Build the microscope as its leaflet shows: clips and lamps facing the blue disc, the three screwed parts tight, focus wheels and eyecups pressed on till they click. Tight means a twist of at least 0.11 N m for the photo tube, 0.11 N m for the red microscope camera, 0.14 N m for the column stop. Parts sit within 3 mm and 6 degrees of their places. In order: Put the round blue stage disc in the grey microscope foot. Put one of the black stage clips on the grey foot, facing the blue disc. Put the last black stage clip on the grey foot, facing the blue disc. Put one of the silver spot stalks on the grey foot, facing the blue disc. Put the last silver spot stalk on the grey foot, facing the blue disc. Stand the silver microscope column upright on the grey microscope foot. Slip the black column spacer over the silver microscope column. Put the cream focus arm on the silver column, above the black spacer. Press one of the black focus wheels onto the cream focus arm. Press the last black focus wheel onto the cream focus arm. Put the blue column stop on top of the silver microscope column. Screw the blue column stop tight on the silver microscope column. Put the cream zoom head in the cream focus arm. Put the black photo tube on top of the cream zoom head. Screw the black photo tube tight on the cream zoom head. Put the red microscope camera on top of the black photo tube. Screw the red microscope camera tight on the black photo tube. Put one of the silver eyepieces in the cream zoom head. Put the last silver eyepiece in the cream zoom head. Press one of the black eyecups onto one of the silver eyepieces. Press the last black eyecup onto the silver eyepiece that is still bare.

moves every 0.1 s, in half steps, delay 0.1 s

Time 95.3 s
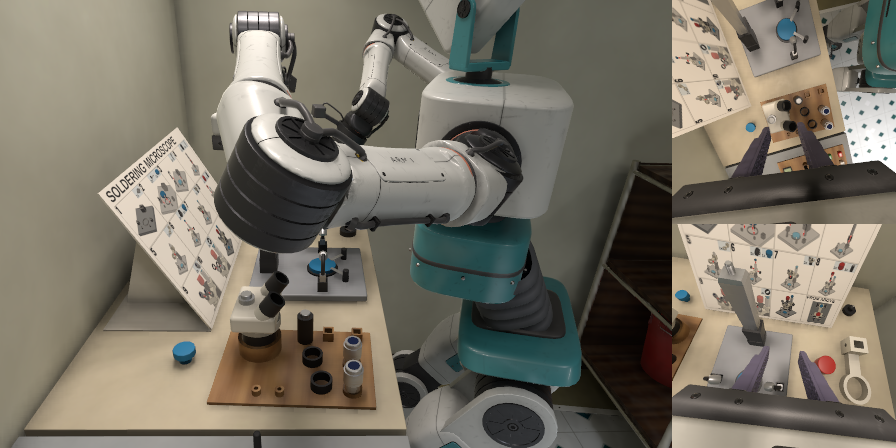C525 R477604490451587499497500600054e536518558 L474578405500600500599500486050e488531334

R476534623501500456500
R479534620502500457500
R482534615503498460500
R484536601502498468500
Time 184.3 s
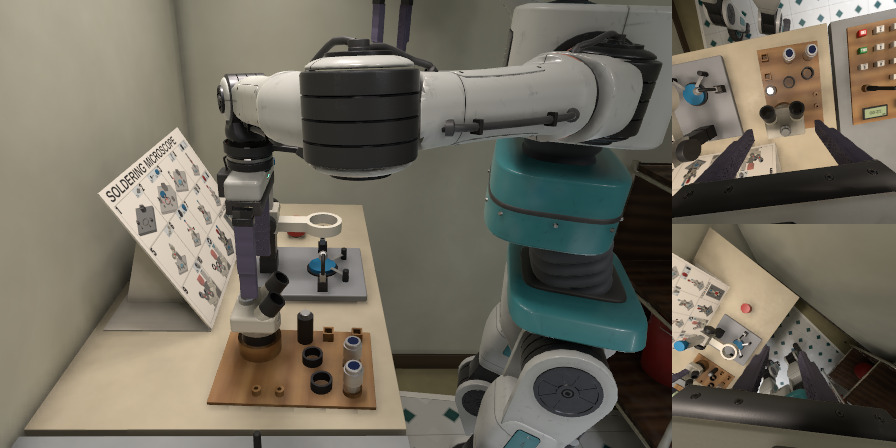C525 R528529524500600500587500549053e593479558 L469597405501600500499500400112e502519339

hold
hold
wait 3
L500518500
L500538500
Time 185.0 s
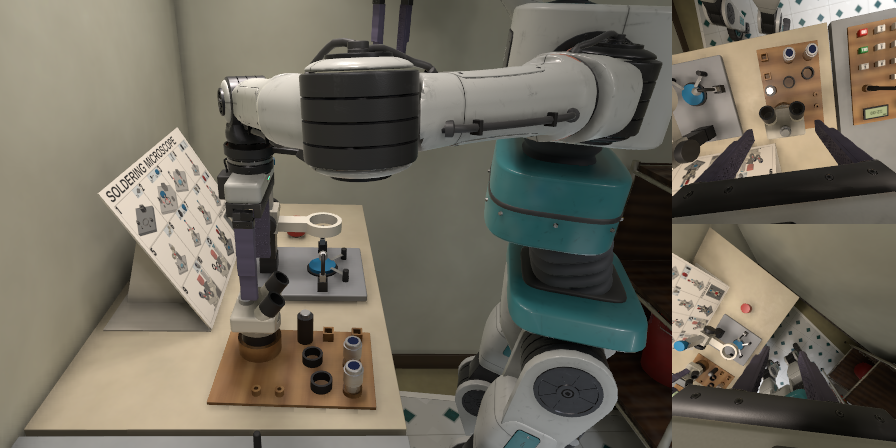C525 R528529524500600500587500549053e593479558 L469597405500600500499500400112e502520339

L500550500
L500552500e498514504
L500550500e498512504
L500544500501500503500
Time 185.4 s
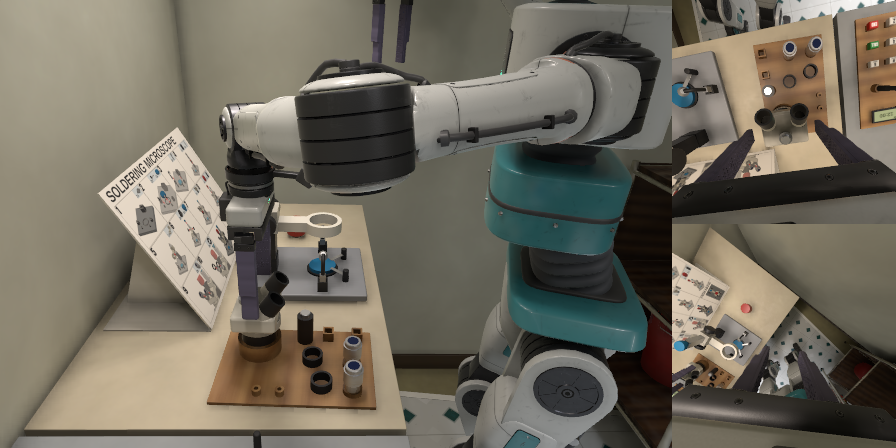C525 R528529524500600500587500549053e593479558 L469608405501600500499500400112e501523340

L500534500
L500524500
L500514500
hold
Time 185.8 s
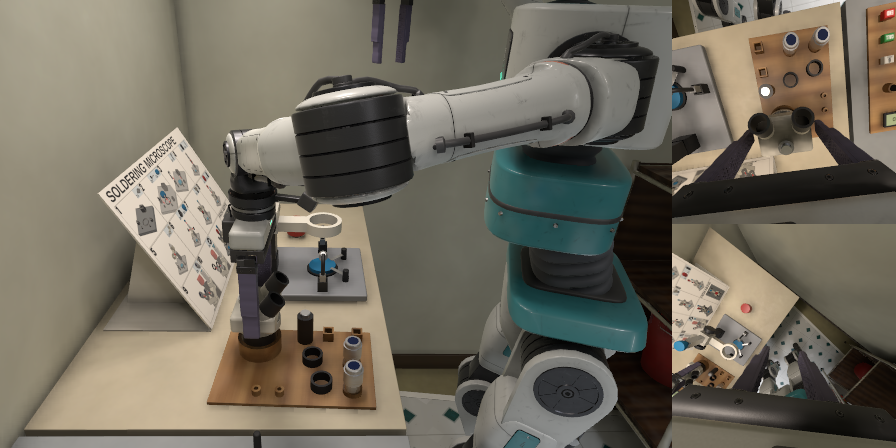C525 R528529524500600500587500549053e593479558 L469615405500600500499500400112e501526341

hold
L500498500500500500460
L498498499500500500460
L498500499500500500460
hold
